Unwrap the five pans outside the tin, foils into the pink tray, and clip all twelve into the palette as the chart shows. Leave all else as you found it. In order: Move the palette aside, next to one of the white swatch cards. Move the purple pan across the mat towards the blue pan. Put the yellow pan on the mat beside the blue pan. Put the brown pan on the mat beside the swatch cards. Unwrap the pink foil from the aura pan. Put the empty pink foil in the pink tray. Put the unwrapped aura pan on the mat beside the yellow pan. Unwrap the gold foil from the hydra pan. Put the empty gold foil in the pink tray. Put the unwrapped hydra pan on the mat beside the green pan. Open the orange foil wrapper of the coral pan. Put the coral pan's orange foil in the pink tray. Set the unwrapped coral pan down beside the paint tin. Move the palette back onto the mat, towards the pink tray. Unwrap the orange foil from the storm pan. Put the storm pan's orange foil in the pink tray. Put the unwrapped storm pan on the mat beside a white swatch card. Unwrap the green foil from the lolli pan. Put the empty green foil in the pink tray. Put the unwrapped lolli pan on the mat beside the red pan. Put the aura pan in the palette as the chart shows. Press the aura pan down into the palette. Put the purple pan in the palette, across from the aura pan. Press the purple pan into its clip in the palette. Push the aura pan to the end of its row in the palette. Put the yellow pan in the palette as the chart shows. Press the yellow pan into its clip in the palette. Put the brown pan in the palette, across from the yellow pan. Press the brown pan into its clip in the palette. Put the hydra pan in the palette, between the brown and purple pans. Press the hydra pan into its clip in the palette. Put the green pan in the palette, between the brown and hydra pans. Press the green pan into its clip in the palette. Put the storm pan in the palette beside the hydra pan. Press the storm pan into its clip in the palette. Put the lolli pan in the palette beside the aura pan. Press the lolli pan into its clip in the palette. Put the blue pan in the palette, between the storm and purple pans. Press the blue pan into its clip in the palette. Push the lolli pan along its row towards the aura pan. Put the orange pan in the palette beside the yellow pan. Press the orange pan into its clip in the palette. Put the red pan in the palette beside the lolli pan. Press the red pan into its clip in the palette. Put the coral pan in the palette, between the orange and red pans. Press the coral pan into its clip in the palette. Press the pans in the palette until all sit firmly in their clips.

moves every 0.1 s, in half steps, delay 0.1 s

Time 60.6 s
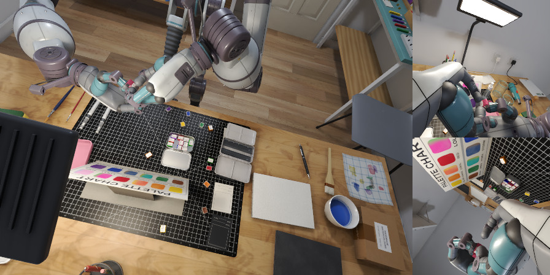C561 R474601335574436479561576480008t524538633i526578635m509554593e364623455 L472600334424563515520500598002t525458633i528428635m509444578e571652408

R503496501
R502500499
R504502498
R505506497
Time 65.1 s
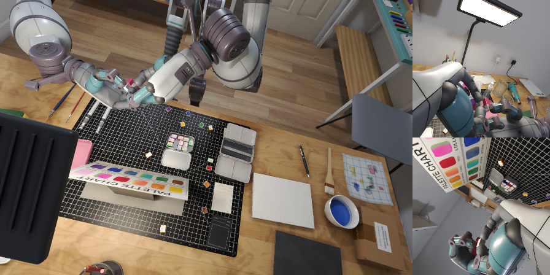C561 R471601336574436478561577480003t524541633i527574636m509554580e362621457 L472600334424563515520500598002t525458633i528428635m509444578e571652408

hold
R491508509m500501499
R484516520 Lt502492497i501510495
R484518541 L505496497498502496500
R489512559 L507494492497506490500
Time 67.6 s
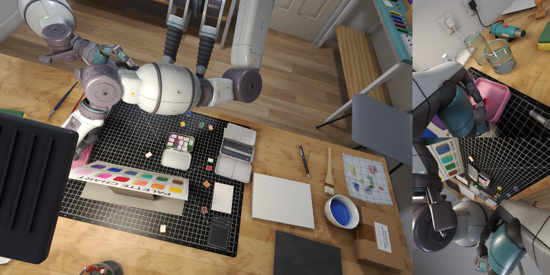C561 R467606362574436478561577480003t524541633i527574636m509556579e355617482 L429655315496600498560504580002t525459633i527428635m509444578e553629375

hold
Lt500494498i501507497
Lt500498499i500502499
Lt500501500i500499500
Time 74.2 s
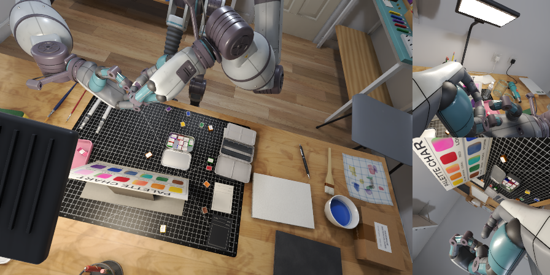C561 R473600336574436478560577480009t524537633i526579635m509554591e362621456 L474598334426566517523501597001t524458632i527428635m509445579e590642399

R480508525m500500501 L526568522486514471500
R487502521 L523582526484516468500
R495500512 L524590528484516468500
R498500505 L524590528484518468500
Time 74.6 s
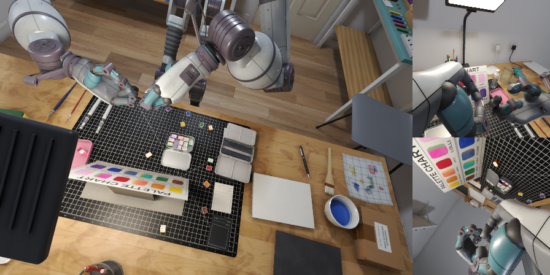C561 R469602340574436478560577480009t524537633i526579635m509554592e360621462 L480611338442580516532505595001t524458632i527428635m509445579e600639401

L523588529484516468500
L523588529484516468500
L523590529484516468500
L523592529484518468500
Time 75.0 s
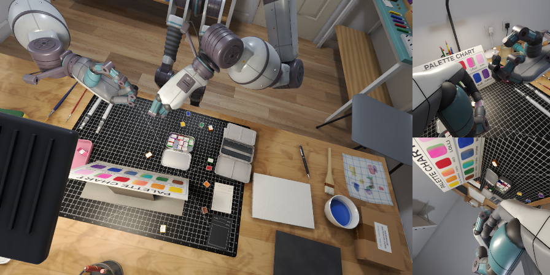C561 R468602341574436478561577480009t524537633i526579635m509554592e360620462 L486630343463592511544507590001t524458632i527428635m509445579e609637406

L523590529484516468500
L522588527484516468500
L516582521486514474500
L508574514489510481500
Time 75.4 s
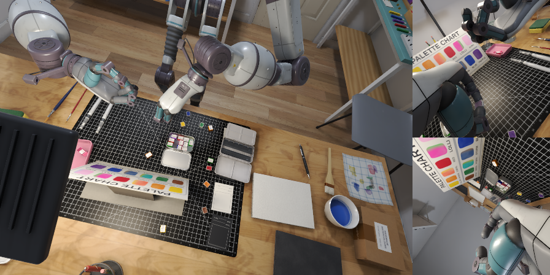C561 R468602341574436478561577480009t524537633i526579635m509554592e360621462 L491648349486599503555505583001t524458632i527428635m509445579e614636410

L502558508493506488500e504504511
L499542503496504493500
L500522500496502497500
L500508500
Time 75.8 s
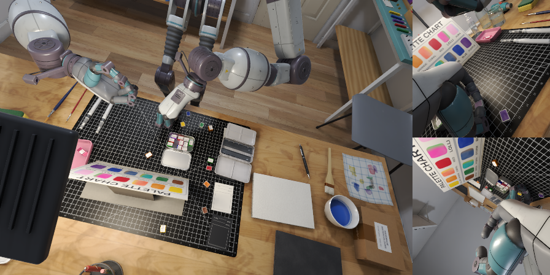C561 R468602341574436478561577480009t524537633i526579635m509554592e360620462 L493661350496600498560504580001t524458632i527428635m509445579e615637412

R500500500
hold
Lt501497499i501504499
Lt500499500i500501500
Lt500501500i500499500
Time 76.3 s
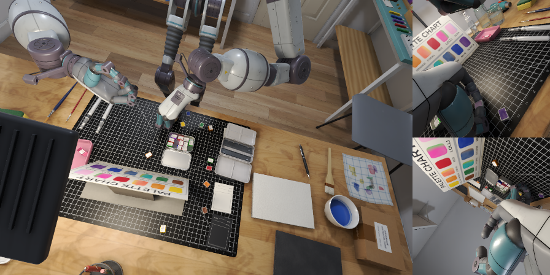C561 R468602341574436478561577480009t524537633i526579635m509554592e360621462 L493662350496600497561505579001t525458633i527429635m509445579e615637413

hold
Lt500501500i500499500
Li500499500
Lt500503500i499496500
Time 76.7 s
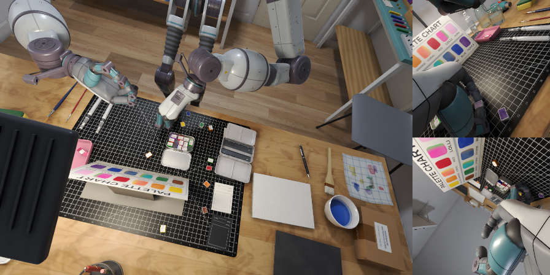C561 R468602341574436478561577480009t524537633i526579635m509554592e360621462 L493662350496600497561505579003t524460633i527427635m509445579e616637413

Lt500505500i499494500
Lt500506500
Li499496500
L500498500
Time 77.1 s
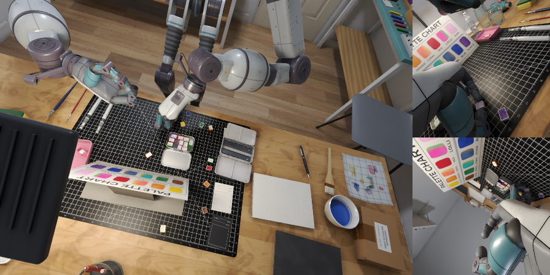C561 R468602341574436478561577480009t524537633i526579635m509554592e360621462 L493662350496600497561505579011t524464632i526422635m509445579e615637413

L500480500500502500500i500498500m500501514
L503460496500504500500i500501500
L512442480500508500500t500498499i500503499m500500509
L524438457500512500500t500498500i500501500m500499503
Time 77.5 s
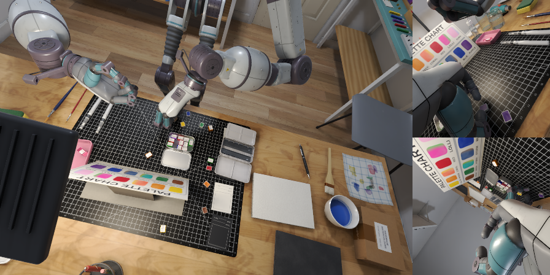C561 R468602341574436478561577480009t524537633i526579635m509554592e360621462 L493657350496600497562505578012t524466633i526421635m509446591e616636411

L537442431500516500500t500499500i500501500
L548452414502518499500t500497500i500502500m500500499
L554456404503518501500t500499501i500499501m500500501
L556456403501518502500t500499501
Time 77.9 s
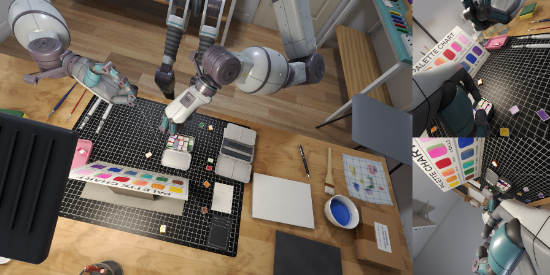C561 R468602341574436478561577480009t524537633i526579635m509554592e360621462 L501646336497600497571504570009t524463632i526423635m509445591e621626402

L556458403499518503500
L554458404498518501500
L554458404500518500500
L554456404500520500500
